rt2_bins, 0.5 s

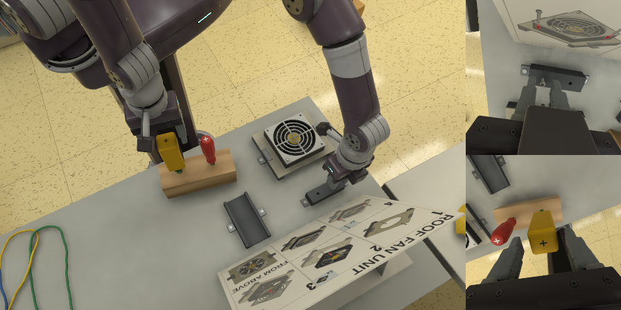R 270 -161 230, 0 0 -100, -49 -87 0, 64. L 563 105 60, 0 -1 -100, -30 -96 1, 24. Base. Camera 642 -280 821, -36 29 -88, 69 72 -5

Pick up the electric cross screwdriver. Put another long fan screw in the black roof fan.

0 129 128 83 128 128 128 80 129 128 121 128 128 128 190 128 128 128
